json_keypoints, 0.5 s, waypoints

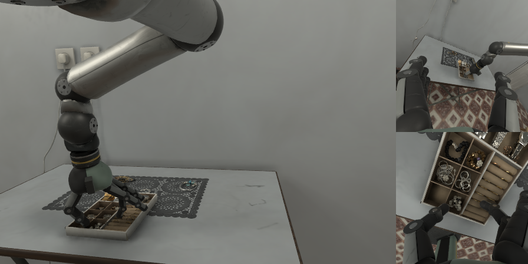R 503 -367 37, 11 -14 -98, -26 -96 10, 59, tips 0 -34 141, 23 102 129, 0 43 145, -23 102 129. L 486 1 327, 49 -84 -23, -74 -54 40, 126, tips 0 76 145, 23 -74 147, 0 -74 147, -23 -74 147. Camera -135 -221 359, 81 -55 -19, -57 -82 -3
{"right": {"points": [489.8, -350.3, 155.0, 513.4, -328.5, 32.8, 492.5, -404.6, 40.9], "thumb": [0.0, -34.2, 140.7], "index": [23.0, 102.5, 129.1], "middle": [0.0, 42.8, 145.4], "ring": [-23.0, 102.4, 129.0]}, "left": {"points": [426.8, 101.4, 354.8, 431.6, -39.0, 355.8, 539.7, 40.3, 297.7], "thumb": [0.0, 75.8, 144.9], "index": [23.0, -74.1, 146.5], "middle": [0.0, -74.1, 146.5], "ring": [-23.0, -74.1, 146.5]}}

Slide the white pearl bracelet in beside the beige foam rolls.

{"right": {"points": [490.3, -345.1, 160.9, 518.7, -309.3, 36.2, 487.6, -418.3, 50.0], "thumb": [0.0, -68.7, 141.8], "middle": [0.0, 42.7, 145.4], "ring": [-23.0, 102.5, 128.9]}, "left": {"points": [428.9, 101.8, 354.0, 433.8, -38.6, 355.1, 541.8, 40.7, 296.9]}}
